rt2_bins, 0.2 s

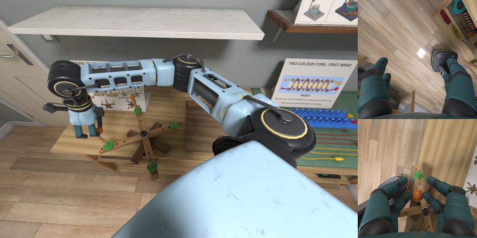R 494 43 247, 15 24 -96, 84 -54 0, 36, tips 19 -26 131, 19 26 131, -19 19 133, -19 -18 133. L 431 518 343, 0 0 -100, 0 -100 0, 112, tips 19 66 131, 19 -66 131, -19 -66 131, -19 66 131. Base. Head -42 55. Camera 109 -45 639, 43 -39 -82, -67 -75 0

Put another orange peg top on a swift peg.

0 128 129 122 128 128 128 172 128 128 128 128 128 128 128 128 128 128 128 128 128 128 128 128 128 128 0 128 128 128 128 128 128 128 128 128 128 128 128 128 128 128 128 128
